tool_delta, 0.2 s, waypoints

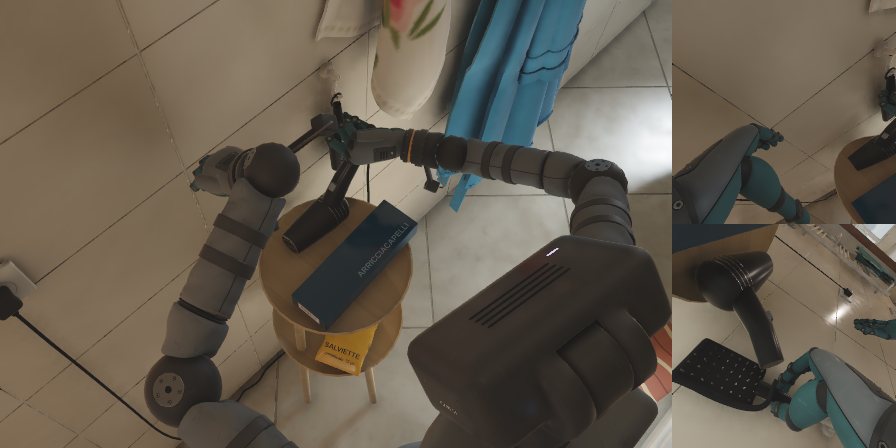R -14 957 752, -59 10 80, -80 -2 -60, 14, tips 14 27 124, 22 55 126, 9 56 125, -10 43 56, -22 42 51. L -147 804 498, 0 100 0, 71 0 -71, 96, tips 15 12 123, 21 -106 124, 4 -106 125, -13 -107 122, -28 -104 102. Camera 1840, -2 87 49, 100 2 0

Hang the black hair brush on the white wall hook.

R501498501500499496486t505534486i498484493m496485491r500500500l500500500 L500500500500500500500
